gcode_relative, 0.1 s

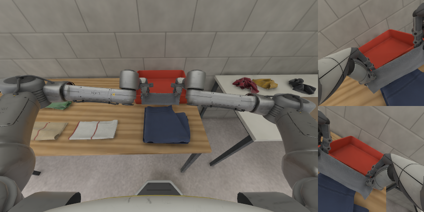R 635 -106 194, 11 14 -98, 99 1 11, 3, tips 16 38 135, 27 56 136, 5 59 136, -11 49 130. L 636 77 192, 10 -14 -99, -99 2 -10, 5, tips 17 -39 135, 25 -60 136, 6 -60 135, -11 -55 130. Base. Head 0 49. Camera 135 -2 644, 66 0 -75, 0 -100 0

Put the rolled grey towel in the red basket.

T1 G91 G1 X0.0 Y0.0 Z0.0 A0.0 B0.0 C0.0 S0.2
T2 G91 G1 X0.0 Y0.0 Z0.0 A0.0 B0.0 C0.0 S0.0
M100 (base) 0.0 -11.8 0.0
